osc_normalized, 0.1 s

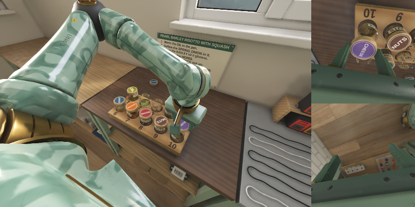R 28 -605 729, 0 -1 -100, -1 100 -1, 110. L 406 136 962, 22 0 -98, -1 100 0, 54. Base. Head 40 45. Camera 153 53 1313, 54 45 -71, 64 -77 0

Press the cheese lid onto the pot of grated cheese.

[0.000, 0.000, 0.000, 0.000, 0.000, 0.000, -1.00, 0.000, 0.000, 0.000, 0.000, 0.000, 0.000, 0.27, -0.008, 0.001, 0.006, 0.000, 0.000]
